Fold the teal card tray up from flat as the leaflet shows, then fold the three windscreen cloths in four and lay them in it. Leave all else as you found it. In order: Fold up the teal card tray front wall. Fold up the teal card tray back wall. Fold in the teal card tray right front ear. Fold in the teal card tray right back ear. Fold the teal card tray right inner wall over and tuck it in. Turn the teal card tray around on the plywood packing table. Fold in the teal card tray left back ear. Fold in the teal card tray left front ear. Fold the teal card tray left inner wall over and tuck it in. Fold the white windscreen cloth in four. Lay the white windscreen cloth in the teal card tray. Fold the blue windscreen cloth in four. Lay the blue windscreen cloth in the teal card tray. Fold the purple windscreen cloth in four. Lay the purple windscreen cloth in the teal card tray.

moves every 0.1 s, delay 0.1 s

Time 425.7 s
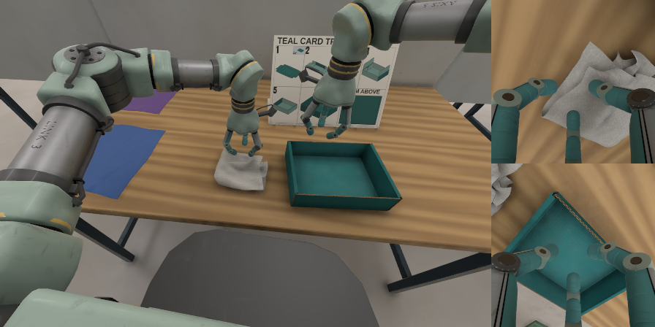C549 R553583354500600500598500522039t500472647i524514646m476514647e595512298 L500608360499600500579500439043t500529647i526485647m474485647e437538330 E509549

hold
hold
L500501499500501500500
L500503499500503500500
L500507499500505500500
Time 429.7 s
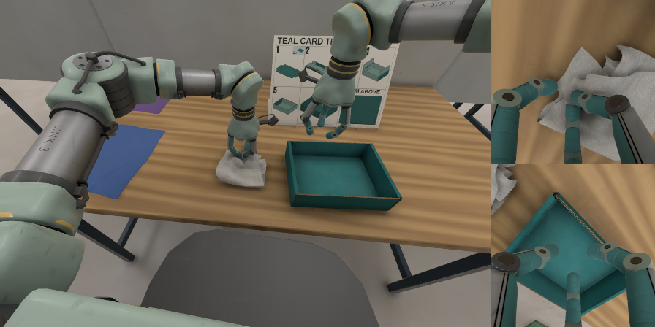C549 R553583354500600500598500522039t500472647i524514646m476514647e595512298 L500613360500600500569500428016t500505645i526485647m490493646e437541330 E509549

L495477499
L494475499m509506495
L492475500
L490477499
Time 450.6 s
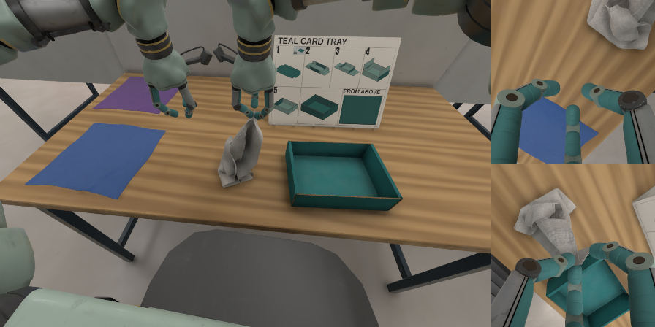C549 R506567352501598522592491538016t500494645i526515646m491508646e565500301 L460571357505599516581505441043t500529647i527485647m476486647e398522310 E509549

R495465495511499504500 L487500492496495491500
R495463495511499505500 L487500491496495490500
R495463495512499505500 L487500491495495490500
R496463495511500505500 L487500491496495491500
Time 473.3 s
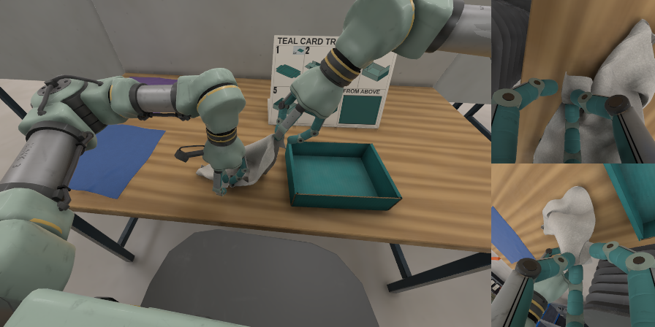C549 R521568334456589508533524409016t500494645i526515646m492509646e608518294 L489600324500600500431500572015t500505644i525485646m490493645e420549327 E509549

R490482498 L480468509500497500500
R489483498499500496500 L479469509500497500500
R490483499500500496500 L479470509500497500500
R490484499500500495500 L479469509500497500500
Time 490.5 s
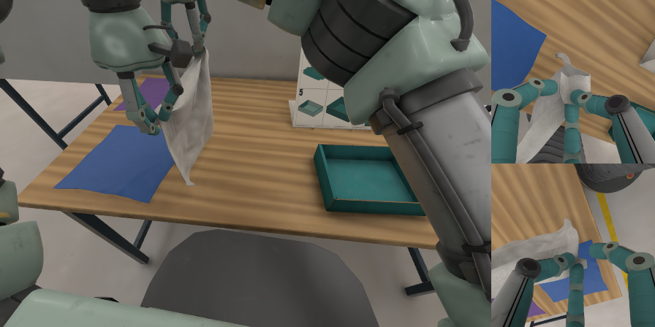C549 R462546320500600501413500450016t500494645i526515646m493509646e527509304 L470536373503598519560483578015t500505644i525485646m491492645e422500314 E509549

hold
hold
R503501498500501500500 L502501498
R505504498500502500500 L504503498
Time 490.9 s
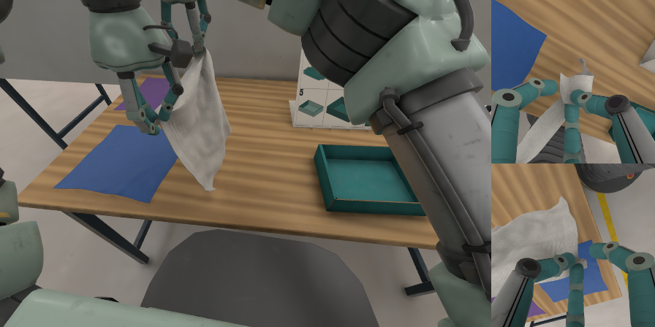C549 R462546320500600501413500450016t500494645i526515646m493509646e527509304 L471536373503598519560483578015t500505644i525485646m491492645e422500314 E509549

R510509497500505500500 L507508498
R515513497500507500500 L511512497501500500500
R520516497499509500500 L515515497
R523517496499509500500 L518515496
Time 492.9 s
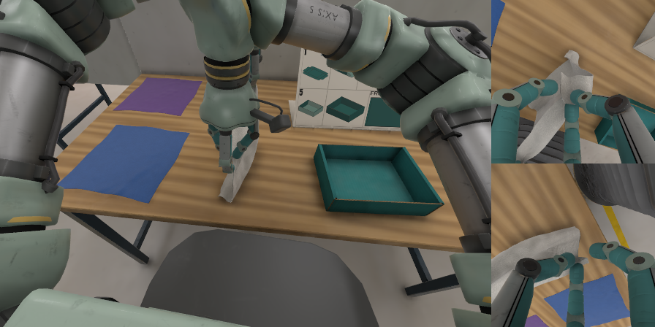C549 R495567316500600500408500462016t500494645i526515646m493509646e563528315 L502556369502599513560489579015t500505644i525485646m491493645e443510324 E509549

R524518495e523521501 L524518496497500500500
R524518495 L523518496497500501500
R523518495 L523518496497500501500
R523519496 L522518496497500501500
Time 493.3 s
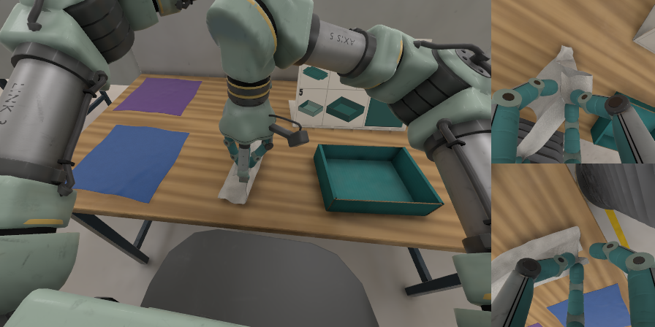C549 R502573315500600500408499462016t500494645i526515646m493509646e570534315 L509562368501600509561492579015t500505644i525485646m491493645e450513325 E509549

R522519496 L522519495497500500500
R521520496 L521520496497500500500
R521520496 L521520496497500500500
R521520496 L521520496497500500500
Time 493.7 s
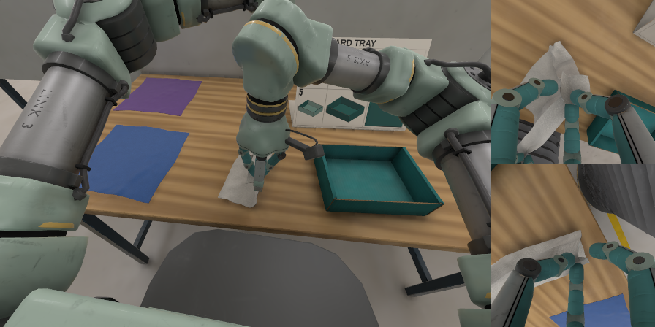C549 R508579314500600500408499462016t500494645i526515646m493509646e576539314 L515568367501600506561495579015t500505644i525485646m491493645e456517327 E509549

R521520496 L521520496497500500500
R521520496 L521520496
R520521496 L520521496497500500500
R520521496 L520520496
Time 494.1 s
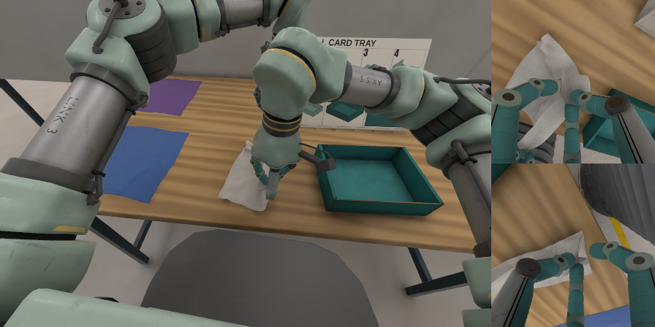C549 R515585313500600500408499462016t500494645i526515646m493509646e583544313 L522574367500600503561497579015t500505644i525485646m491493645e463521327 E509549

R520521495 L520521496498500501500
R521520496 L520520496
R520519496 L520520496499500500500
R519518496 L519519496
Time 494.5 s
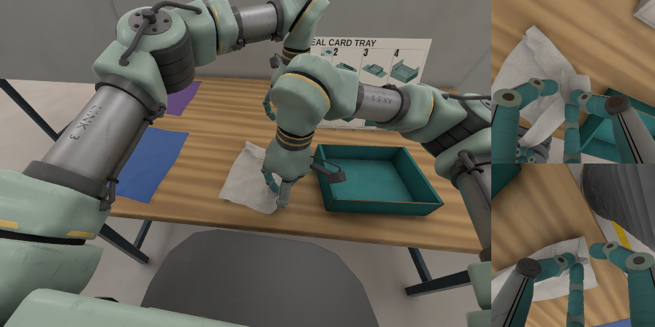C549 R521592312500600500408499462016t500494645i526515646m493509646e590549310 L528581366500600501561500579015t500505644i525485646m491493645e469526327 E509549

R515515496 L515515496
R511511497 L511511497
R506506498
L502502498
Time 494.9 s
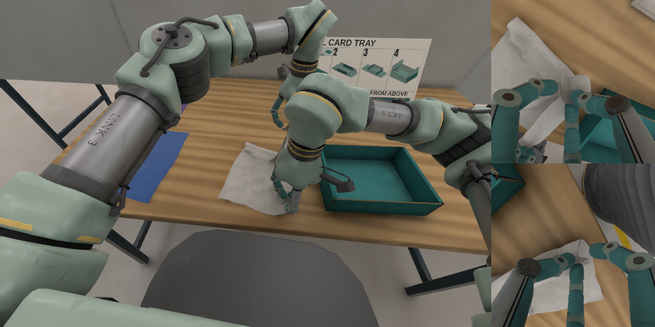C549 R526597311500600500408499462016t500494645i526515646m493509646e594552308 L533586365500600500561500579015t500505644i525485646m491493645e473529326 E509549

hold
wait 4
R499499500 L498499499
R498499500 L497499499
hold
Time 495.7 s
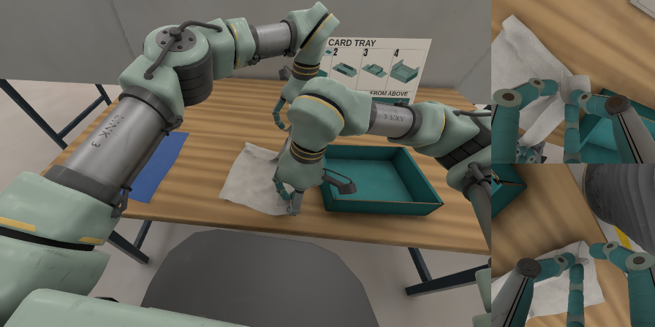C549 R526598311500600500408500462016t500494645i526515646m493509646e594552308 L533587365500600500561500579015t500505644i525485646m491493645e474529326 E509549

hold
hold
hold
R497495499 L497495499
R495491500 L494491499501500500500
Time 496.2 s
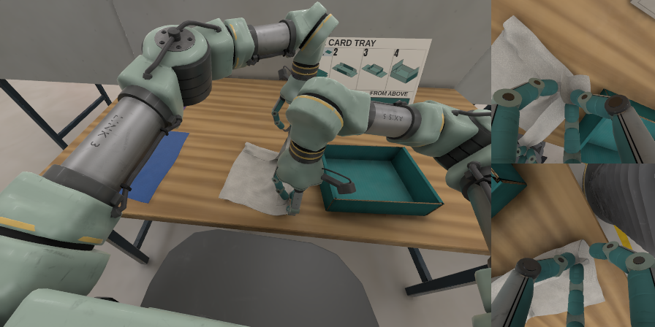C549 R526598312500600500408500462016t500494645i526515646m493509646e594552308 L533587365500600500561500579015t500505644i525485646m491493645e473529327 E509549

R491483500 L490483499502500500500
R487476501 L486475500503500500500
R483470501 L483469500503500500500
R481467501 L481466500504500500500
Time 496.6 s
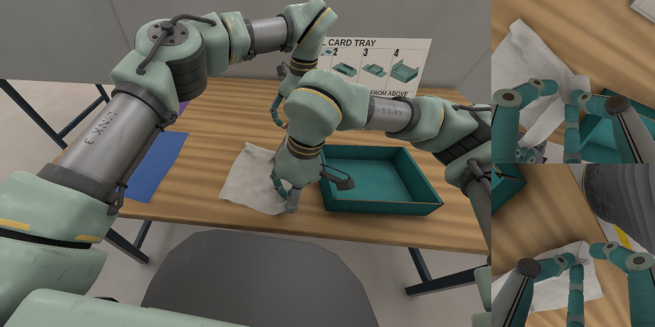C549 R523593312500600500408499462016t500494645i526515646m493509646e591548310 L530582366500600502561498579015t500505644i525485646m491493645e470525327 E509549

R480465501 L480465500504500499500
R480465501 L480466500504500499500
R480465502 L480465501504500499500
R480466502 L480466501
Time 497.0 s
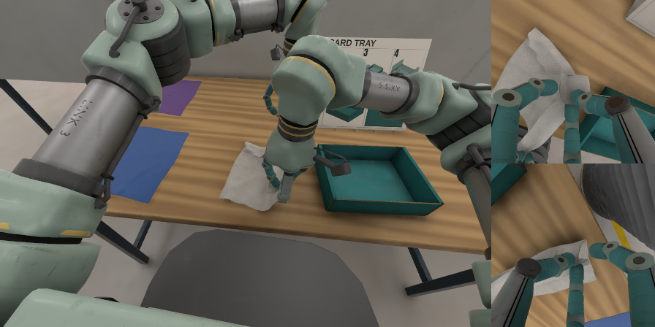C549 R518583313500600500408500462016t500494645i526515646m493509646e585540312 L525572366501600506561495579015t500505644i525485646m491493645e463518326 E509549

R479466502 L479465501504500500500
R479465501 L479465501504500500500
R477464502 L478465501504500500500
R475463502501500500500 L478463501504500499500e484484495
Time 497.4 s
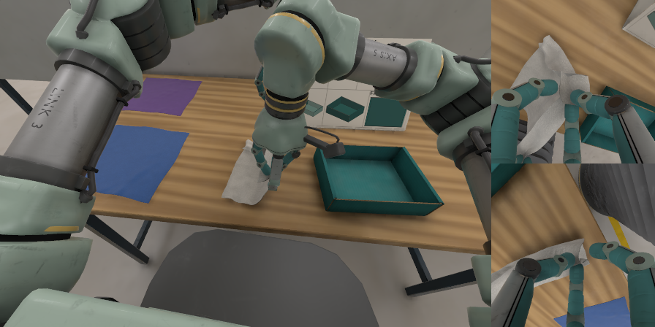C549 R512573313500600500408500462016t500494645i526515646m493509646e578532313 L519562367501599510561491579015t500505644i525485646m491493645e458511324 E509549

R473462502 L478462501504500499500
R472461502 L478461501504500499500
R472462502 L478462501505500500500
R474464502 L478464501505500500500
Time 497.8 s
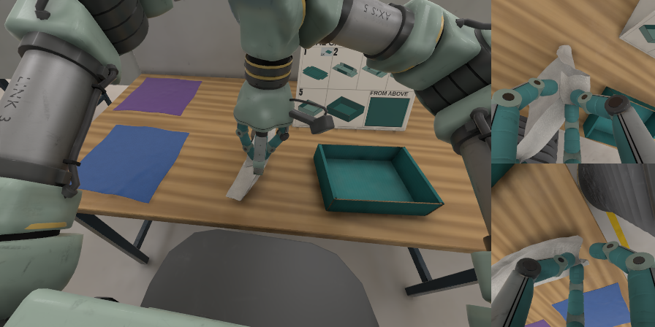C549 R504562314500600500408500462016t500494645i526515646m493509646e569522312 L512551368502599514561488579015t500505644i525485646m491493645e452506322 E509549

R478468502 L477467501505500500500
R482472501500499500500 L477472501504499499500
R489478502501495500500 L476477502505495498500
R496483502503490499500 L476483503505490496500
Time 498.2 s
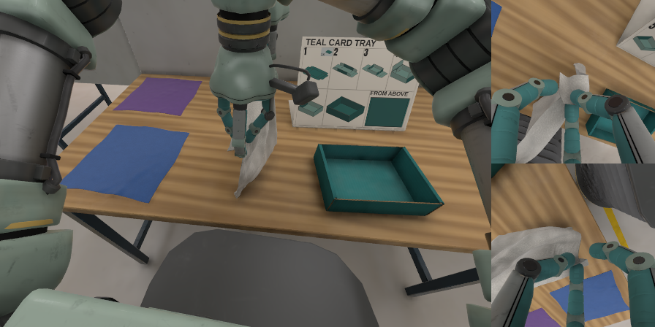C549 R498553315500600500408500461016t500494645i526515646m493509646e563515311 L506542369502598519560484578015t500505644i525485646m491493645e447501319 E509549

R504487505504484498500e501487495 L475487504505485494500
R510489508505480497500 L475490506505481493500
R516490513505477497500 L474491508506479492500
R520491517506476497500 L474492510506477492500
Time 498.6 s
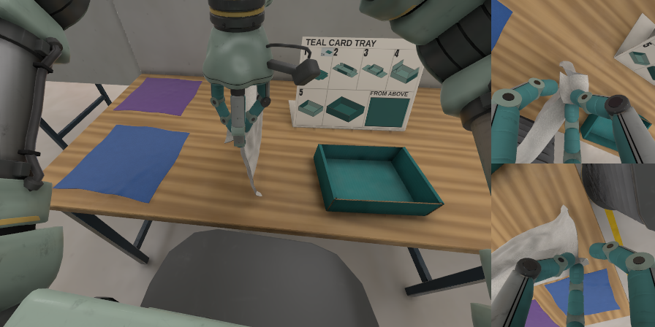C549 R498549317502600504415503447016t500494645i526515646m493509646e564510309 L498538371504597525547476585015t500505644i525485646m491493645e438500318 E509549

R524492521506476497500 L475492512506477491500
R526493523506476496500 L475493513505477491500
R526494526506476496500 L475494514505477491500
R525495528506476496500 L476494514506477492500
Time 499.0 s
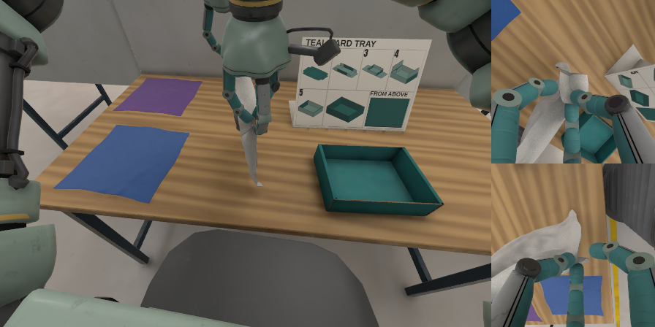C549 R505547324503599510431510428016t500494645i526515646m493509646e570507306 L491536375507595532523468592015t500505644i525485646m491493645e430502318 E509549

R522495530506476496500 L477495514506477492500
R520496531506476497500 L478496513506477492500
R515497530506477496500 L481497512505478491500
R512498530507478495500 L482498512505479491500
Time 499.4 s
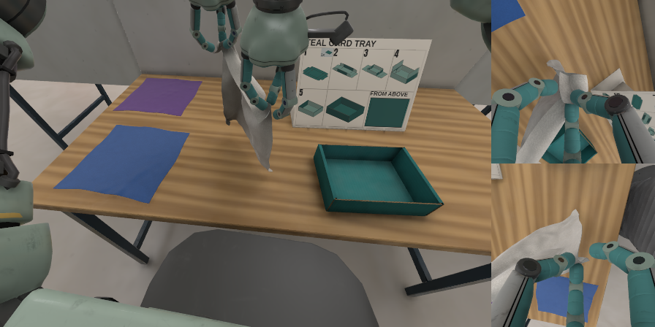C549 R511546334503598517451517414016t500494645i526515646m493509646e575505304 L483535379506592539498461592015t500505644i525485646m490493645e425503318 E509549

R508498530507480494500 L484499511504481491500
R506499530508482493500 L484499511504483491500
R505499531508484492500 L484498510503485491500
R505499531508484492500 L485498510503485491500
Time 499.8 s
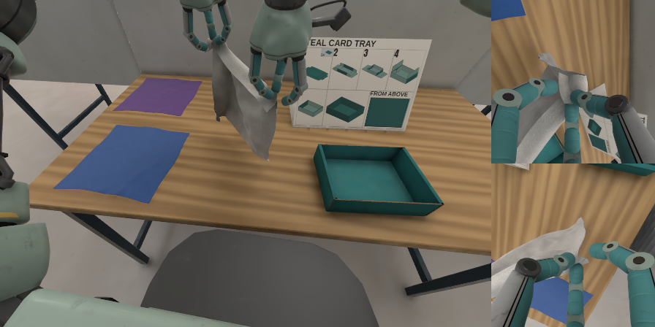C549 R514546343505597525471525408016t500494645i526515646m493509646e574504303 L478535383507590544476459588015t500505644i525485646m490493645e421506318 E509549

R505499532508484492500 L485499510503485491500
R505499533508484492500 L486500510503485491500
R506499535508484492500 L487499510503485491500
R506499535508485492500 L488499509503486491500
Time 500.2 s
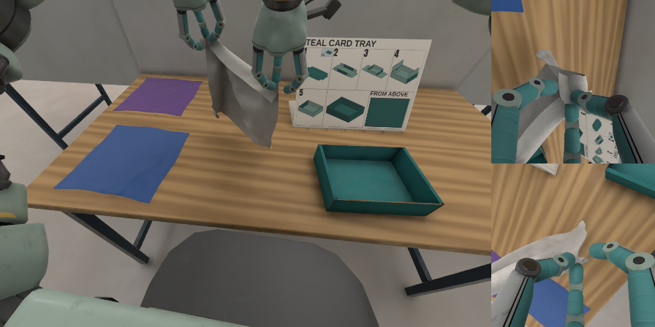C549 R515546354508594533489534407016t500494645i526515646m493509646e572503303 L474535387508588548459459582015t500505644i525485646m490493645e417508318 E509549

R506500536508485492500 L489499509503485491500
R506500537509485492500 L489500509503485491500
R506501538509484492500 L489500509503485491500
R507501538508484492500 L490500509503486491500
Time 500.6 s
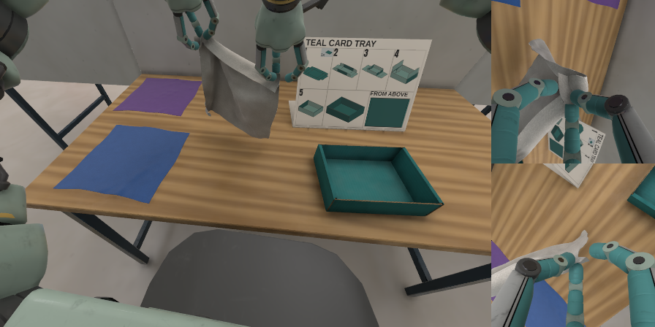C549 R517546365510590542507542409016t500494645i526515646m493509646e570504304 L470535390508585551443462573015t500505644i525485646m490493645e414511318 E509549

R507501539508484492500 L491500509503486491500
R507501539508484492500 L492501509503485491500
R507501540508484492500e493517510 L493501508503485491500
R507501538508485492500 L494501508503486492500
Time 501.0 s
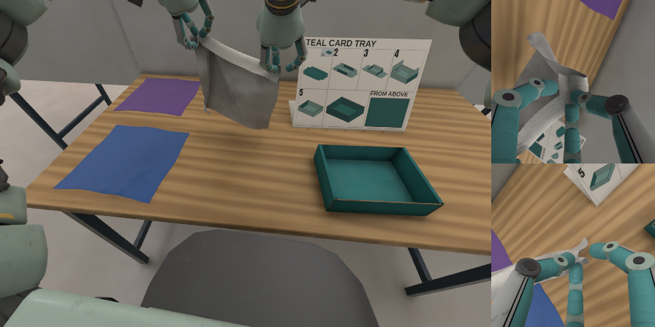C549 R518547378509586551526547416016t500494645i526515646m492509646e569507306 L467536393508583555429466562015t500505644i525485646m490493645e412513318 E509549

R506502532507488494500 L496501506502489493500
R505501523505491495500 L498501504502492495500
R503500513 L499500502501495497500
hold
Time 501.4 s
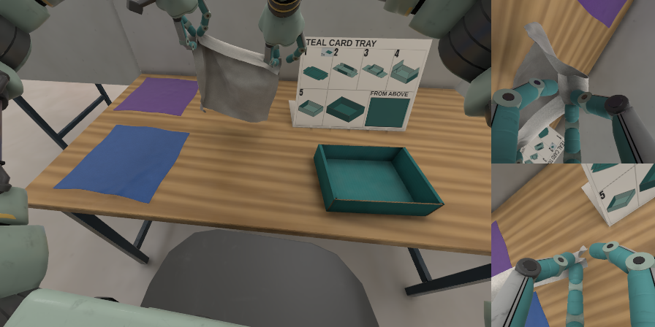C549 R520547388508582557539550423016t500494645i526515646m492509646e568511308 L465536396508581558420470553015t500505644i525485646m490493645e412515318 E509549

hold
L501498498
hold
R501499499
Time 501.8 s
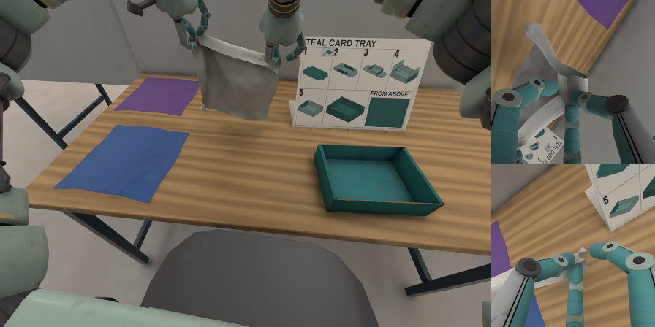C549 R520547389508581558541551424016t500494645i526515646m492509646e567511308 L465536396507581558419470551015t500505644i525485646m490493645e412515319 E509549

hold
hold
L502498498
L503497498
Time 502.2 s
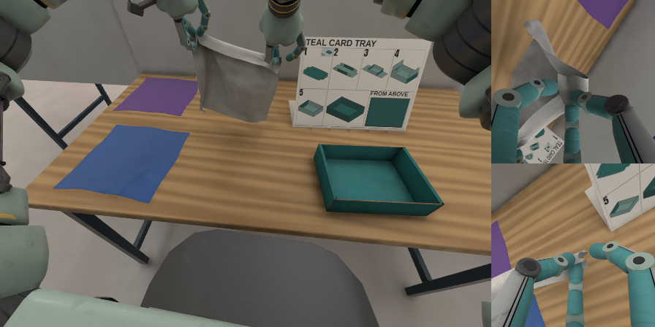C549 R520547389508581558540551424016t500494645i526515646m492509646e567511308 L465536396507581558419470551015t500505644i525485646m490493645e412515319 E509549

hold
hold
hold
hold
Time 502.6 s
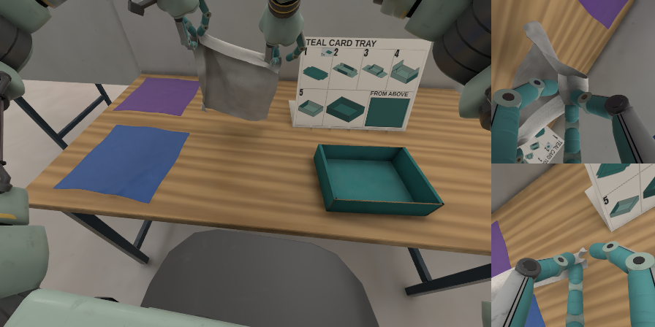C549 R520547389508581558540551424016t500494645i526515646m492509646e567511308 L466536396507581558419470551015t500505644i525485646m490493645e412515319 E509549

hold
hold
hold
hold
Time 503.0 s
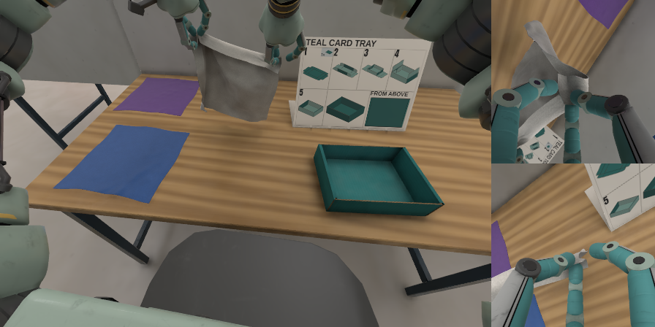C549 R520547389508581558540551424016t500494645i526515646m492509646e567511308 L466536396507581558419470551015t500505644i525485646m490493645e412515319 E509549

hold
hold
hold
hold
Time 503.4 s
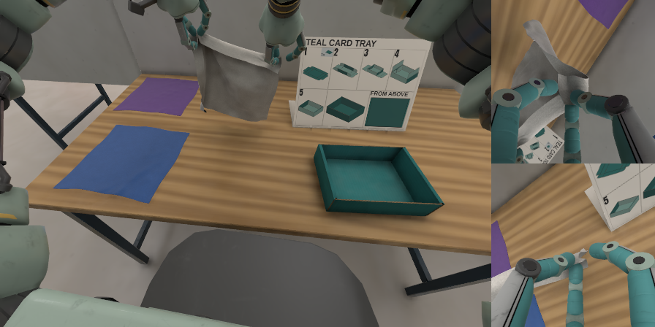C549 R520547389508581558540551424016t500494645i526515646m492509646e567511308 L466536396507581558419470551015t500505644i525485646m490493645e412515319 E509549

hold
hold
hold
R502502498 L502502498
R503506497499500500500 L503506497499500500500
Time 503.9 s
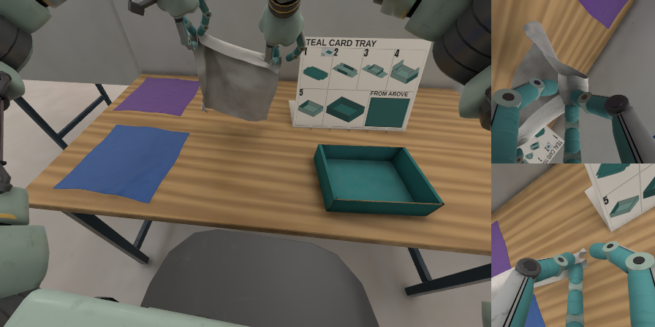C549 R520547389508581558540551424016t500494645i526515646m492509646e567511308 L466536396507581558419470551015t500505644i525485646m490493645e412515319 E509549

R504513495498500501500 L504513495498500500500
R506519493497500501500 L506519493496500500500
R508523490496500501500 L507523490495500501500
R509524488495500501500 L509524488495500501500
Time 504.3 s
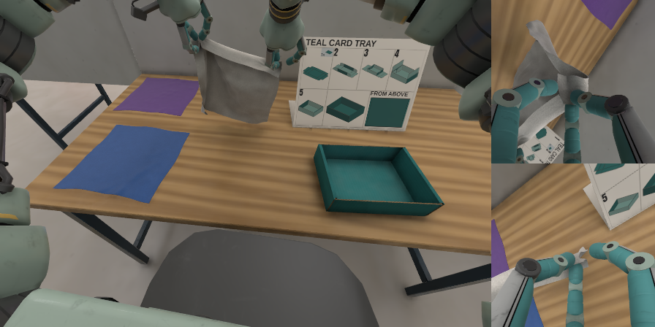C549 R521551388507582556540549423016t500494645i526515646m492509646e570513309 L467540395507582557419471552015t500505644i525485646m490493645e412517319 E509549

R511523484494500501500 L511522484495500501500
R512520480494500501500 L512520481494500501500
R514518477493500501500 L513519477494500501500
R514517474493500501500 L514518475493500501500
